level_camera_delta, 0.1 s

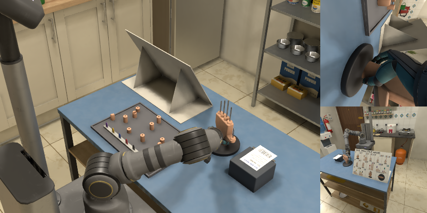R 236 1079 1246, 67 64 37, -48 -1 88, 49, tips 12 9 104, 18 71 105, 4 70 106. Base. Camera 1111, 0 59 80, 100 0 0

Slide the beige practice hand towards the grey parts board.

R497501498499500500485t501512499i500494500m501490498 B500500500
